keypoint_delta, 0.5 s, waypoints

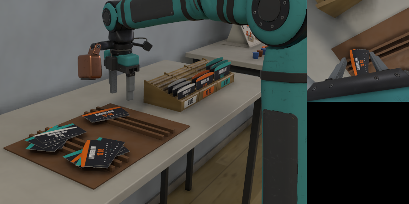R -86 359 1056, 1 100 1, 66 0 -75, 70. Camera 430, 1 34 94, 100 -2 0

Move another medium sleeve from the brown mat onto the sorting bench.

R457534469503499502496499496
